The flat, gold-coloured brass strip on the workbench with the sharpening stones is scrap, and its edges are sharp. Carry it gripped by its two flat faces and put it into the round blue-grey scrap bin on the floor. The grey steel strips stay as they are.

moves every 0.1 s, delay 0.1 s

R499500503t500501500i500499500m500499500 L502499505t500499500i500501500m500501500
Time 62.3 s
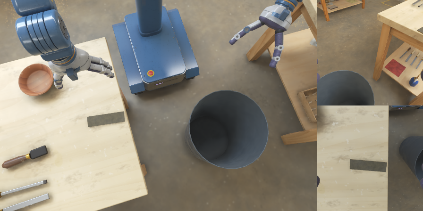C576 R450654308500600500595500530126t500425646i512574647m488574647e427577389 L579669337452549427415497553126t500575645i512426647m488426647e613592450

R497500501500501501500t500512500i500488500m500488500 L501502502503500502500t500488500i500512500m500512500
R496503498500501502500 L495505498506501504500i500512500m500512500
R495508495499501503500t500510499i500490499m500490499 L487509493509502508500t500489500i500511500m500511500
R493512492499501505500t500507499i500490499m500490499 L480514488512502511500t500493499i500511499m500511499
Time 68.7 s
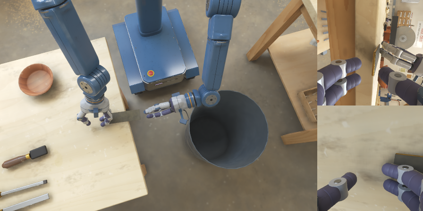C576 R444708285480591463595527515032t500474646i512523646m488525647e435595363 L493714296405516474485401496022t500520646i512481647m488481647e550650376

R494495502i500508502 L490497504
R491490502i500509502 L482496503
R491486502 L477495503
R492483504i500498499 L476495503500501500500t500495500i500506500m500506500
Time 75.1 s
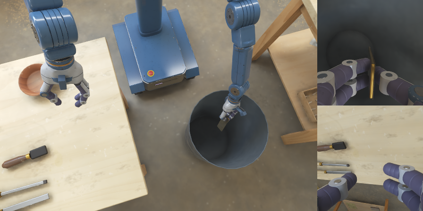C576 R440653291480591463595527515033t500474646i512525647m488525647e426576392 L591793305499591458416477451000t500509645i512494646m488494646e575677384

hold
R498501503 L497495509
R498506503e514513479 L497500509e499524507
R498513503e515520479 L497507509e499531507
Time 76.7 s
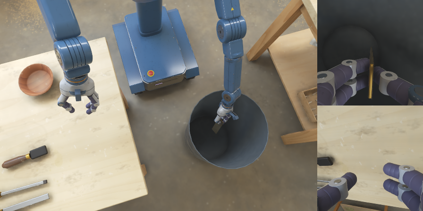C576 R440681291480591463595527515033t500474646i512525647m488525647e426603391 L591822305499591458416476451000t500509645i512493646m488494646e575708386

R499519502e514527481 L497513508e498536507
R498520502e513527481 L497514509e499535506
R498516502e513527483 L498509508e500526502
R498510503e513522483 L498504509e500520502
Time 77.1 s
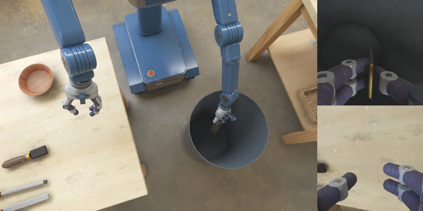C576 R440689291480591463595527515033t500474646i512525647m488525647e426612391 L591830305499591458416476451000t500508645i512493646m488494646e575715385

hold
hold
hold
hold
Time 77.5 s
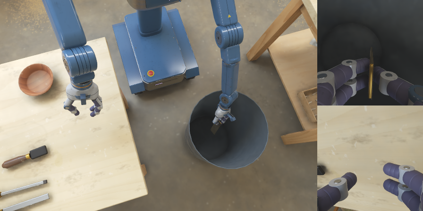C576 R440690291480591463595527515033t500474646i512525647m488525647e426613392 L591830305499591458416476451000t500508645i512493646m488494646e575715384

hold
Lt500484492i500511495m500512495
Lt500496498i500503499m500503499
Lt500502500i500499500m500499500
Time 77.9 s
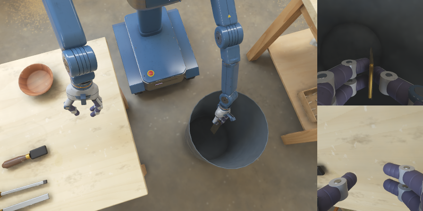C576 R440690291480591463595527515033t500474646i512525647m488525647e426613392 L591830305499591458416476451000t500509645i512493646m488493647e575716384

Lt500503500i500497500m500497500
Lt500505500i500493500m500493500
Lt500506500i500493500m500492500
Lt500503500i500495500m500494500
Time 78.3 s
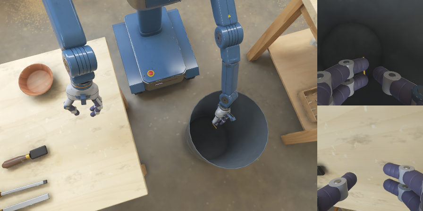C576 R440690291480591463595527515033t500474646i512525647m488525647e426613392 L591830305499591458416476451010t500515645i512487646m488487647e575715384

Lt500501500m500498500
L498492507t500508500i500492500m500492500
L498482506t500514500i500486500m500486500
L498469506i500487500
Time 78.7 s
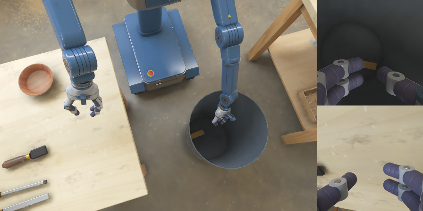C576 R440690291480591463595527515033t500474646i512525647m488525647e426614392 L591828305499591458416476451026t500522645i512479647m488479647e576713383

L498457505
L499449505
L499445504
L499444504
